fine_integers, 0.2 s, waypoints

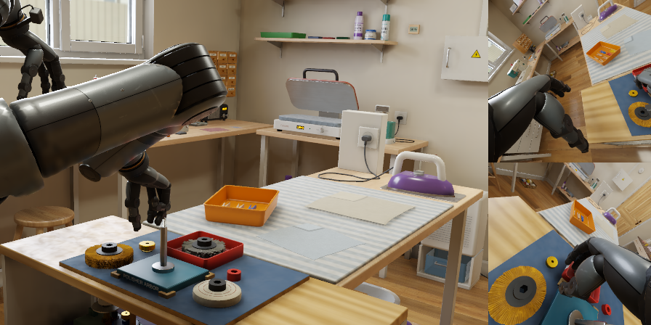R 651 -152 937, 0 -1 -100, 98 -20 0, 39, tips 16 19 124, 26 75 125, 6 75 124, -13 40 66. L 616 74 1192, 0 0 -100, -100 0 0, 96, tips 17 13 122, 29 -106 123, 6 -107 125, -18 -107 121. Camera -351 -669 1291, 94 29 -19, 30 -95 4
65054,-15186,93703,24299,19844,-129,3878,1628,1927,12350,2605,7453,12468,560,7457,12450,-1313,4048,6645,61613,7425,119229,22214,-22197,-16,9600,1691,1266,12195,2906,-10597,12349,560,-10690,12459,-1799,-10700,12100

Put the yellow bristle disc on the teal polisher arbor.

62961,-11610,93288,24973,19072,-141,3905,1638,1912,12352,2585,7448,12470,560,7464,12446,-1330,4046,6657,61596,7418,119254,22213,-22199,-1,9600,1691,1266,12195,2906,-10597,12349,560,-10690,12459,-1799,-10700,12100
